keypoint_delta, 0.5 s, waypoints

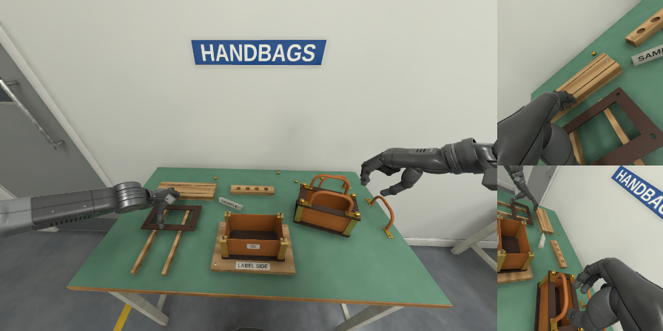R 329 304 308, -12 98 13, -66 -18 73, 31, tips 15 23 125, 24 70 126, 6 69 125, -10 40 66, -21 39 59. L -310 540 409, 0 100 0, -4 0 -100, 96, tips 15 24 116, 21 -117 117, 4 -117 118, -12 -118 114, -28 -115 94. Base. Camera 1406, 0 61 79, 100 0 0

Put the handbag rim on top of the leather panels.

R501500500503502498497500504t500500500i499500500m500500500l500500500 L500514500t500500500i500500500m500500500r500500500l500500500 B500501500
